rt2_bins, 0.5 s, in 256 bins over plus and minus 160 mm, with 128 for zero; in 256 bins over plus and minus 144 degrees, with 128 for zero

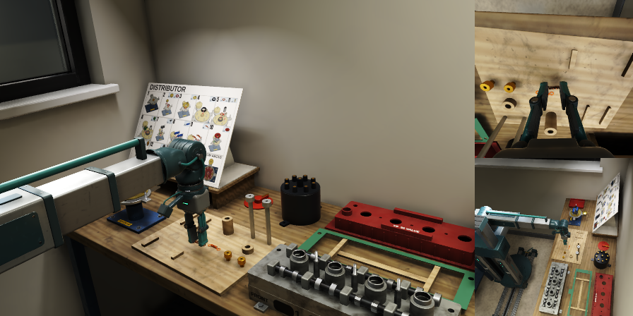R 73 -670 52, 0 0 -100, 100 8 0, 21. Base. Camera -609 -66 587, 62 -71 -34, -77 -63 -8

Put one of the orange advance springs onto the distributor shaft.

0 206 120 186 128 128 162 222 128 128 128
